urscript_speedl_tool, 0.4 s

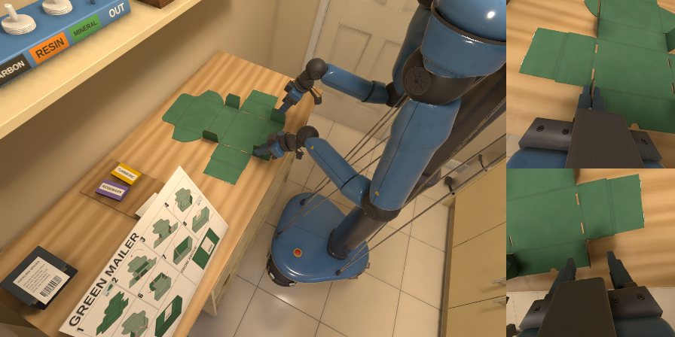R 201 795 884, -34 93 13, 35 0 94, 60. L 98 845 675, -66 71 25, 36 0 93, 6. Base. Camera 889, 7 82 57, 100 -9 0

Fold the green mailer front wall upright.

speedl(in_tool([0.009, -0.051, 0.006, 0.14, -0.14, -0.73]), a=5) # right
rq_move(91) # right
speedl(in_tool([0.029, 0.001, 0.019, 0.00, -0.72, -0.02]), a=5) # left
rq_move(254) # left
set_base([0.000, 0.000, 0.000])
